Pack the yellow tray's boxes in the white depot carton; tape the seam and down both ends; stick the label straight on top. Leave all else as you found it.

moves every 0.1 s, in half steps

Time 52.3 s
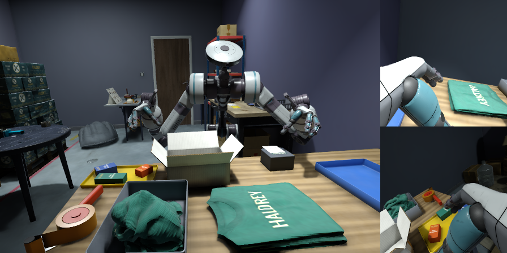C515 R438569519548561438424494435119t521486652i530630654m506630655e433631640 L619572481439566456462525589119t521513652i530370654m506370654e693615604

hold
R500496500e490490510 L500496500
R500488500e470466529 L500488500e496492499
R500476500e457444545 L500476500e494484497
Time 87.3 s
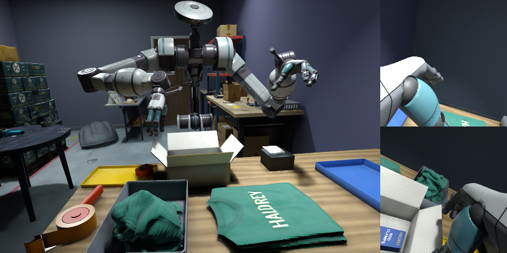C515 R460563472499599487482487403085t522505653i530611654m506611654e358509545 L601517465449565444444525579119t521513652i530370654m506370654e636564603

R419484515497536477500e446470568
R421494514496536479500e453468566
R425514512497536477500
R435550508500532480500
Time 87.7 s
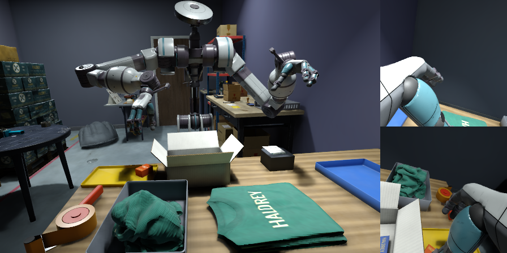C515 R445563475511598484456490411085t522505653i530611654m506611654e348503559 L601517466449565444444525579119t521513652i530370654m506370654e636564603

R450582504503528483500
R473608498506520489500
R493616493507514493500
R504622493509508497500e524548479
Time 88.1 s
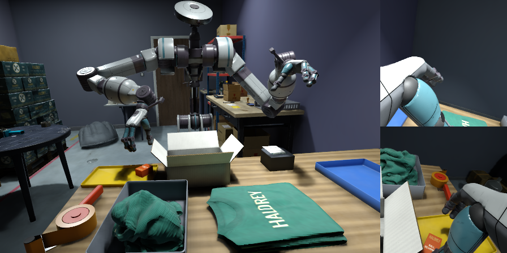C515 R441584475517598486445497417085t522505653i530611654m506611654e348508563 L601517465449565444444525579119t521513652i530370654m506370654e636564603

R506618494507506499500
R503596497
R501568499500504500500
R500534500500502500500
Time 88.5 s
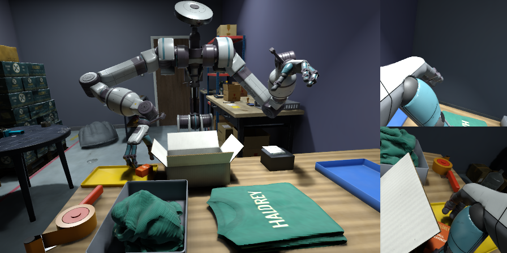C515 R441602474517598488442500418085t522505653i530611654m506611654e352516560 L601517465449565444444525579119t521513652i530370654m506370654e636564602

hold
R500500500
hold
hold
R497522500
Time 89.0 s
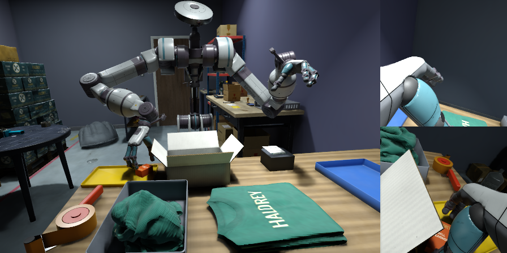C515 R441602474517598488443500418085t522505653i530611654m506611654e352517560 L601517465449565444444525579119t521513652i530370654m506370654e636564603

R497542500t500502500i500497500m500498500
R499552501t500505500i500494500m500495500
R501540499i500494500
R500524500t500505500i500494500m500495500
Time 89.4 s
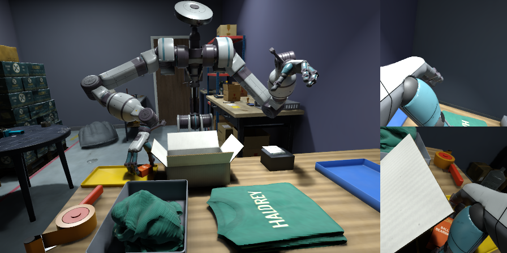C515 R441611474517598488443500418076t522509653i530606654m506607654e354521560 L601517465449565444444525579119t521513652i530370654m506370654e636564603

Rt500504500i500494500m500495500e500498497
Rt500504500i500494500m500495500
Rt500504500i500495500m500495500
Rt500499500i500501500m500495500
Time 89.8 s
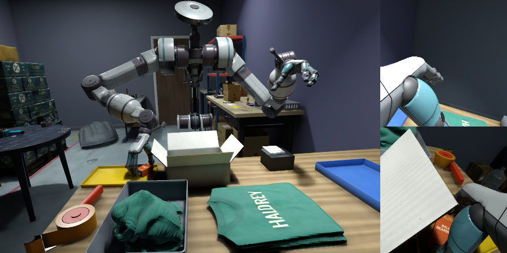C515 R441612474517598488443500418068t522512653i530600654m506601654e354521559 L601517465449565444444525579119t521513652i530370654m506370654e636564603

Rt499500500i500499500m500501500
Rt500505500i500497500m501500500
Rt500512500i500493500m500499500
Rt501515499i500491499m500496499
Rt501513499
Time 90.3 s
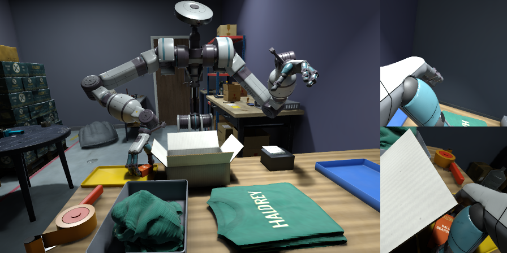C515 R441612474517598488443500418065t521514653i530599654m506600654e354521559 L601517465449565444444525579119t521513652i530370654m506370654e636564603

Rt501513499i499490499m500495499
R500486500
R500462500m500495500
R497430500501504499500
R494406503504510499500
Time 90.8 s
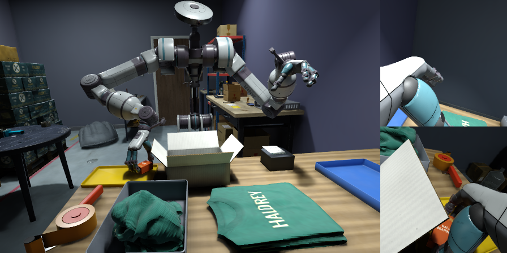C515 R441605474517598488442500419065t521514653i530599654m506600654e352518560 L601517465449565444444525579119t521513652i530370654m506370654e636564602

R486392506509518497500e483454500
R479384510513526493500e483448497
R476380510516530493500e484448496
R479382510518530493500e490456493
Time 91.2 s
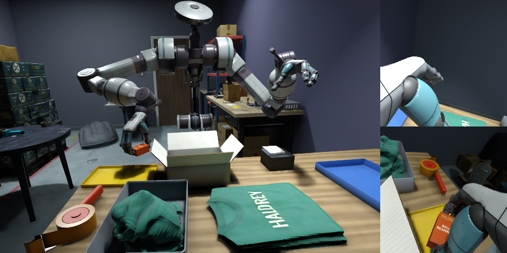C515 R437583476519598492430508429065t522514653i530599654m506600655e349509560 L601517465449565444444524579119t521513652i530370654m506370654e636564603

R497380508516524493500e500464483
R521384507514516494500e509476469
R554402506511504494500e523494452
R582420501507492493500e537506438
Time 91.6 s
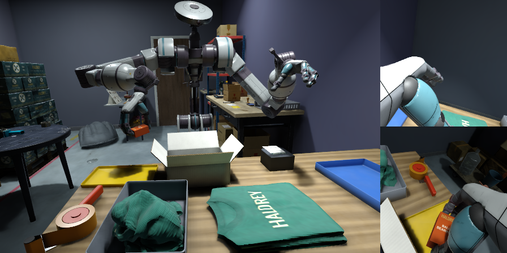C515 R440561478523597498423517439065t522514653i530599654m506600655e350504555 L601517466449565444444525579119t521513652i530370654m506370654e636564603

R605440498503482494500e547516431
R615458497500476494500e557524427
R617464497497472494500e561524428
R617472497497470494500e563522430
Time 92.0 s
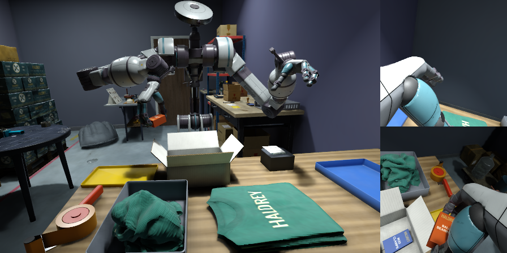C515 R462551478527596502433520428065t522514653i530599654m506600655e361507541 L601517465449565444444525579119t521513652i530370654m506370654e636564603

R617470497497470494500e567520431
R617470497497470494500e571516433
R619478498496470496500e573516437
R619492495493466496500e574518441
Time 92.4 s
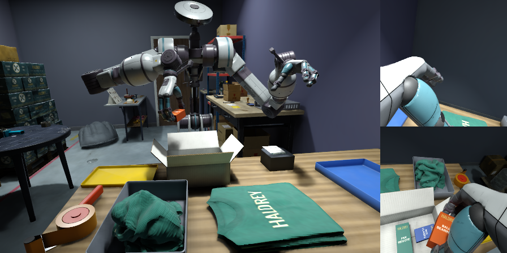C515 R486546477528596506450520416065t522514653i530599654m506600655e375511527 L601517465449565444444525579119t521513652i530370654m506370654e636564603

R616510492492464497500e570520451
R606532491490462499500e561526462
R595550491489460500500e550530476
R581570491487460501500e538534488
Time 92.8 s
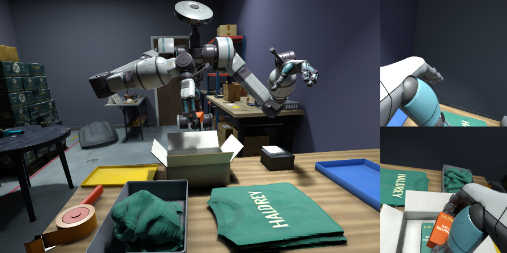C515 R508551476527596508474515405065t522514653i530599654m506600655e388516519 L601517465449565444444525579119t521513652i530370654m506370654e636564603

R571582489486462503500e531536495
R564588488483462503500e525536500
R557594489483464503500e524538504
R551600492486466503500e521540507
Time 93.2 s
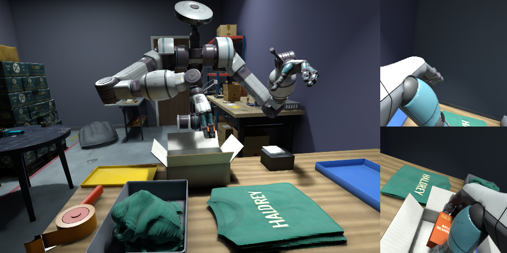C515 R521568473522598505500505400065t522514653i530599654m506600655e395523518 L601517465449565444444525579119t521513652i530370654m506370654e636564603

R537592492490476501500e517538509
R518576496494486500500e508532511
R504548499e500522511
R497522500e497510508
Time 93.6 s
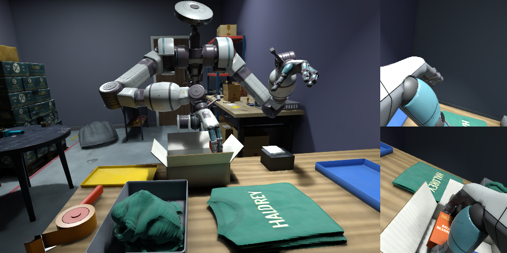C515 R526583472520598503512500401065t522514653i530599654m506600655e398529519 L601517465449565444444525579119t521513652i530370654m506370654e636564602

hold
hold
hold
R501522496501500501500
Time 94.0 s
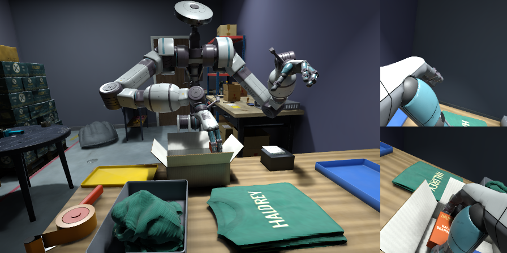C515 R526584472520598503512500401065t522514653i530599654m506600655e397529519 L601517465449565444444525579119t521513652i530370654m506370654e636564603

R501544493503500503500
R500566494504500504500
R500572497e510524510
R500578500e507526513
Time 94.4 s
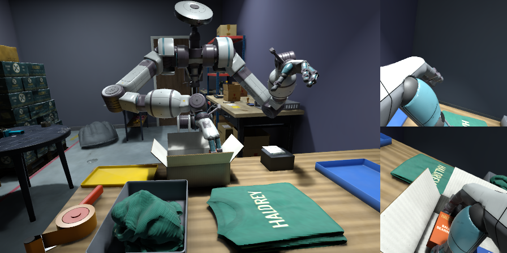C515 R526595471518598505512503401065t522514653i530599654m506600655e399533521 L601517465449565444444525579119t521513652i530370654m506370654e636564603

R500576500e507528516
R499564501e506528514
R500546500e504520510
R499532499
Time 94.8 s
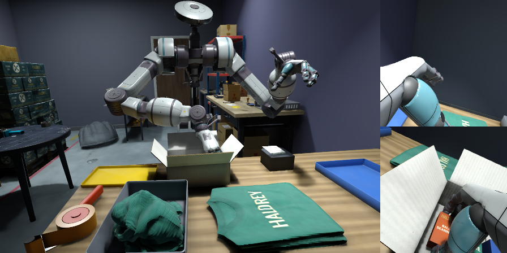C515 R526608471518598505512503401065t522514653i530599654m506600655e401538523 L601517465449565444444525579119t521513652i530370654m506370654e636564603

R501528501t500510499i500493499m500497499
R500516500t500503500i500498500m500499500
Rt500499500i500501500m500501500
hold
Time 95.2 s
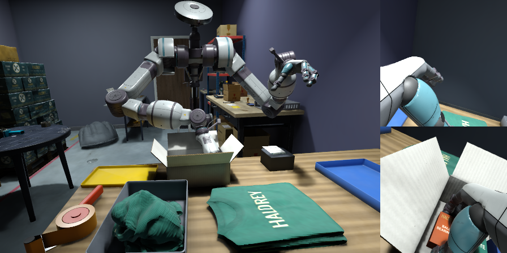C515 R526611471518598504512502401067t521512653i530600654m506600654e401540524 L601517466449565444444525579119t521513652i530370654m506370654e636564603

Ri500501500m500502500
Rt500499500i500501500
Rt500498500i500503500m500505501
Rt500494500i500508500m500510501
Rt500495500i500507500m500511501
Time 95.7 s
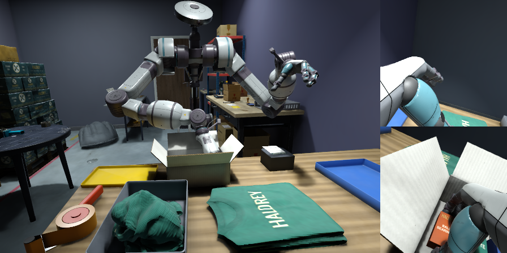C515 R526611471518598504512502401076t521508653i530606654m506604654e401540524 L601517466449565444444525579119t521513652i530370654m506370654e636564603

Rt500498500i500504500m500511501
Rt500501500m500508501
Rm500507501
hold
hold
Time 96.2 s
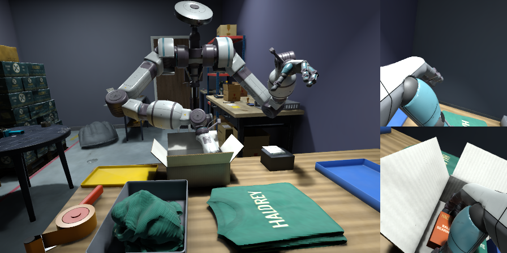C515 R526611471518598504512502401081t521508653i530608654m506610654e401540524 L601517466449565444444525579119t521513652i530370654m506370654e636564603

R500476500 L487516498494512491500t500497501i500503501m500503500
R499446499m500504501 L475532497489522486500t500494501i500507501m500507500
R500408497m500499500e487458479 L466546497485530482500t500491501i500510501m500510500
R497392500501498501500t500497500i500503500m500499499e486446474 L465544498483532480500t500490500i500510500m500511500
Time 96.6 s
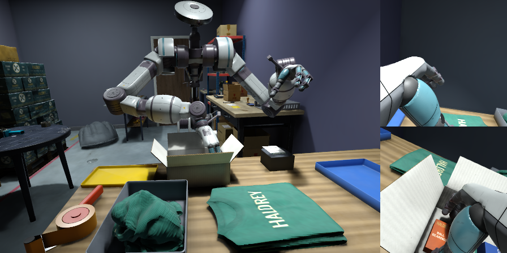C515 R526599471519598504512502401082t521508653i530608654m506613655e400536522 L596523465448566447459536584106t522505653i530380655m506379654e637564607

R483398500506488506500t500493500i500507500m500502499e479434473 L465546498485532479500t500490500i500509500m500511500
R466420500514480511500t500491500i500510500m500506500 L465546498485532479500t500489500i500509500m500511500
R452446497521472516500t500489500i500510500m500509500 L463550497486532480500t500489500i500510500m500510500
R449462497524468516500t500489499i500509500m500510500 L460548497483534480500t500489500i500510500m500510500
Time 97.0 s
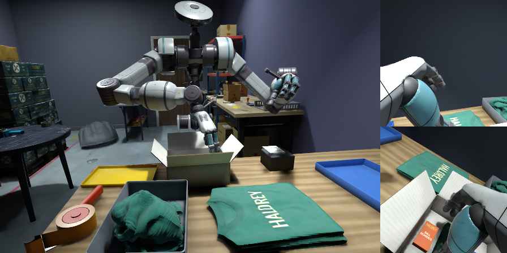C515 R519584471509598515525512404104t521496653i530620654m506620655e395524518 L589532465447569451485549586079t522492653i530392655m506392654e643560612

R446470494523466514500t500490499i500506501m500511500 L458546497483534480500t500489500i500510500m500511500
R448472495523466511500t500492499i500504500m500509500 L453546498485532479500t500489500i500510500m500511500
R448468495521464507500i500505499m500505500 L448544498485532479500t500490500i500511500m500511500
R448464495521464504500 L441546497483532477500t500491500i500511500m500511500
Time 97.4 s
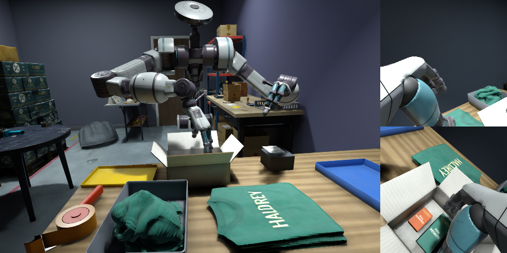C515 R508578472497596529546527415119t521487652i530628654m506630655e389514517 L579542465447572455512559580052t522479653i530406655m506406655e649553612

R449464494520462500500 L435550497485530476500t500491500i500506500m500505500
R452462494518462496500 L429554497486528474500t500493500i500506500m500505500
R455464494514462492500e472472511 L428560498486528474500t500498500m500503500
R453464493513462487500 L428566498486528472500t500501500i500502500m500501500
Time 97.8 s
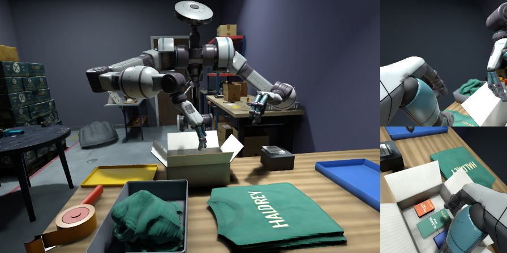C515 R499570471491592538567534433119t521486652i530630654m506630655e384508519 L565553464452577457538562569039t522472653i530413655m506413654e648552606

R456468493511464483500 L429570497486528472500t500496499i500504499m500502499
R458472491509464480500 L434574498489524474500t500499500i500501500m500501500
R462476490506466477500 L455568497492516483500t500499500i500501500
R462476487503468475500 L477558500496508490500t500496499i500503499m500502500
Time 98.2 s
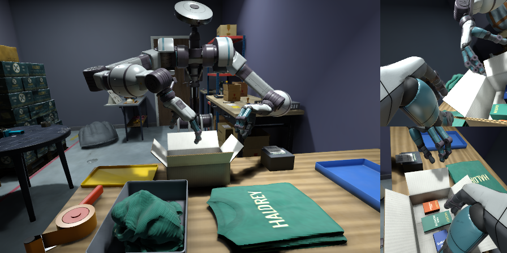C515 R491565469494591540585526454119t521486652i530630654m506630655e379506522 L555567464458581458556559558036t522471653i530415655m506414654e643556600

R465480487500470475500 L496536501t500499500i500499500m500501500
R466482486497470472500 Lm500499500
R466486486493472470500 Lm500499500
R466490483492476469500
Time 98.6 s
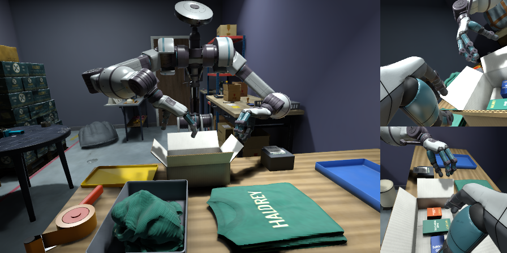C515 R484561466505593537596506472119t521486652i530630654m506630655e375509527 L554570464459581458557559557036t522470653i530414655m506414654e642557600

R466494483489478469500
R466494480487480467500
R466494480485480467500
R468496479482482467500e484520524
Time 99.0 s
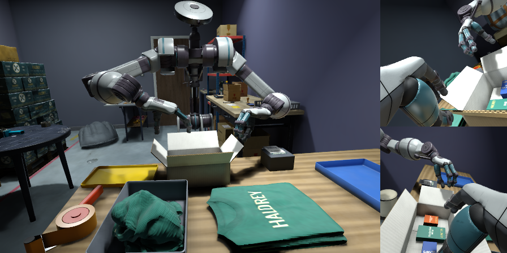C515 R478559462521593529598482487119t521486652i530630654m506630655e371514532 L554570464459581458557559557036t522470653i530414655m506414654e642557600

R468496479479486467500
R466498477478488469500
R465496476476490467500
R466498474475492469500
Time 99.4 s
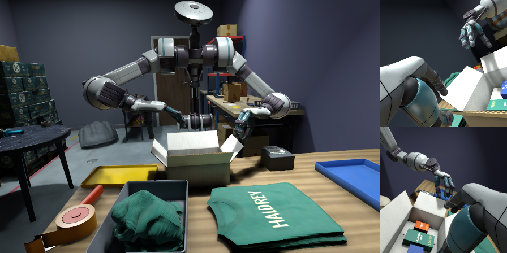C515 R473558457540590517591459499119t521486652i530630654m506630655e368519537 L554570464459581458557559557036t522470653i530414655m506414654e642557600

R466506474476492470500
R469512477478492472500
R479528484485494479500
R489538491492498489500
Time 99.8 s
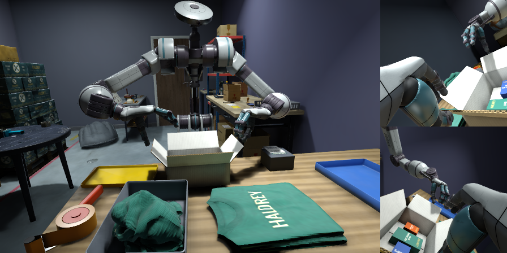C515 R468561452555583507583445510119t521486652i530630654m506630655e369526542 L554570464459581458557559557036t522470653i530414655m506414654e642557600

R497530497
hold
L500500500
R501500501500500500500
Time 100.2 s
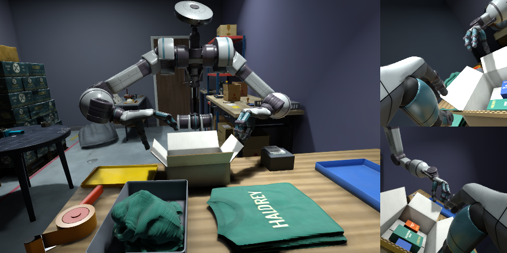C515 R468564452555583507582444510119t521486652i530630654m506630655e369528542 L554570464459581458557559557036t522470653i530414655m506414654e642557600

hold
hold
hold
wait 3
R510518501e504500499 L483518497
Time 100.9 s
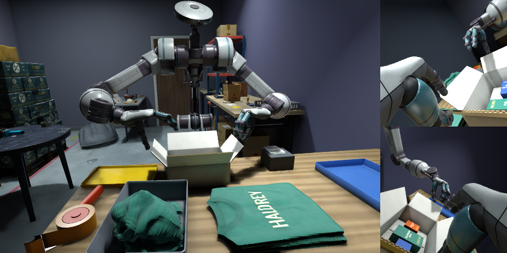C515 R468564452555583507582444510119t521486652i530630654m506630655e369528542 L554570464459581458557559557036t522470653i530414655m506414654e642557600

R523530503 L466534494500502500500
R540524506 L443524491
R551502506 L434498490e459530473
R558484507499500501500 L424478491
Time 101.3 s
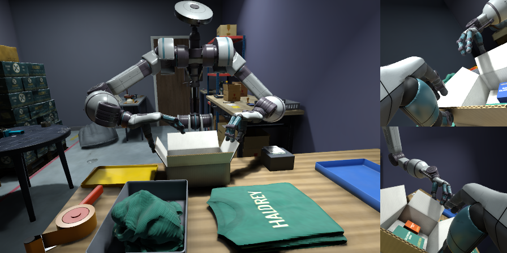C515 R476567453555583507582444510119t521485651i530629654m506630655e372530541 L543573462458581459558559557037t521471653i530414655m506414654e636562596

R559482509 L421482494
R557486509 L419498492
R548490506500500503500t501502501e511500486 L421514491
R530494504t501503501e504496490 L427534491
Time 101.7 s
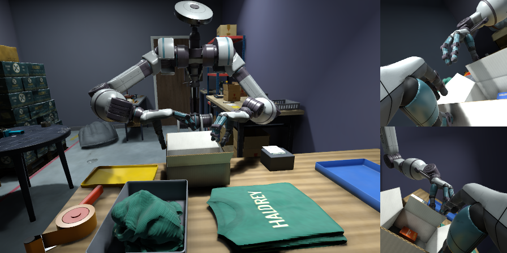C515 R486565455553584507584446510119t521483651i530629654m506630655e375530538 L528574460459581459558558557039t519473653i530414655m506414654e626568590

R513498502t501505502e501496496 L435550494t502497500
L452566497t503495500
Rt501505502 L469574497
L484576498t504497500
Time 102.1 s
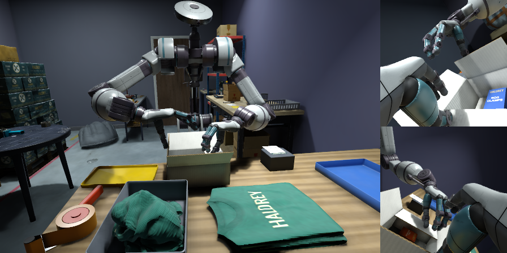C515 R487565455554584507584446510119t522486652i530629654m506630655e375530537 L519586459459581459558558557034t521468653i530414655m506414654e618573589

L496562499t503500500
L503516503
Rt500503501 L507468507t501503501
L520432511t500505501
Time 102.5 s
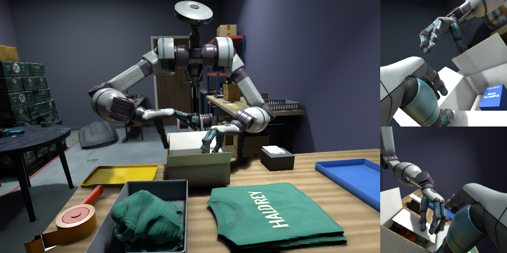C515 R487565455553584507584446510119t522487652i530629654m506630655e375530537 L519586460458581459558559557032t523467653i530414655m506414654e618574591

R504500501t500502501 L535420513t500505501
R520506503499500501500 L542410520t499505500e537478506
R540510506499500504500 L535406530
R552516507500500508500t500502501 L505426557t499500500
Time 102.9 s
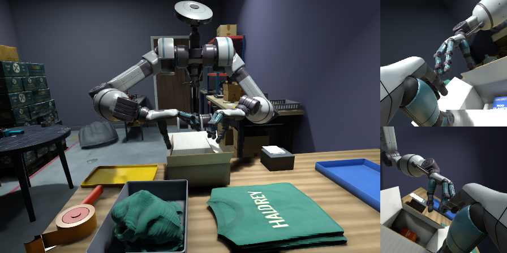C515 R491566456552585506585448511119t522486652i530629654m506630655e376530536 L526569465459581458558559557038t523472653i530414655m506414654e624570592

R554520506500500511500 L478450578499500501500t499499500
R552528505497500514500t500503501 L451478596
R549534507497500517500e523494475 L441492600
R545538506497500520500t500505502e521488473 L437500601500500503500
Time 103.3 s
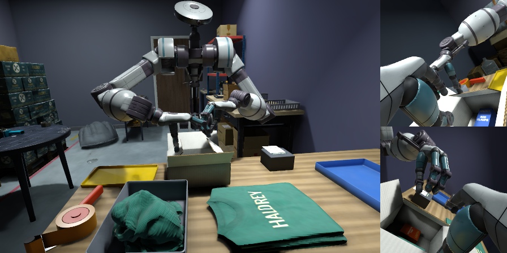C515 R501572457542591505590458511119t521483651i530629654m506630655e381530532 L517564484458580458557559557037t522471653i530414655m506414654e622574602

R541542505497500523500t500506502 L437502601499500504500
R538548505497500525500t501507502 L436502600e449540576
R532552504496500530500 L440506596499502501500e447536575
R524556504496500532500 L449522573e456526566
